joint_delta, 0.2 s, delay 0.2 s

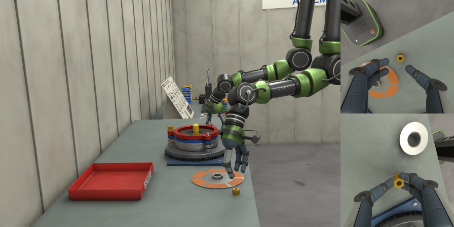R joints 0 0 80 -15 -50 -151, 489 -239 38, -12 5 -99, -91 38 13, 9, tips 0 -13 143, 12 13 146, -12 13 146. L joints 26 -3 90 -22 -58 -140, 428 420 79, -4 -8 -100, 51 86 -9, 35, tips 0 27 145, 12 -25 147, -12 -25 146. Torso joints 839. Base. Camera 461 1613 519, 13 -97 -20, -99 -12 -6

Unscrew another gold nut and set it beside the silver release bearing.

R500511446488541516491t500528484i500475487m500474486 L500500500500500500499t500500500i500500500m500500500
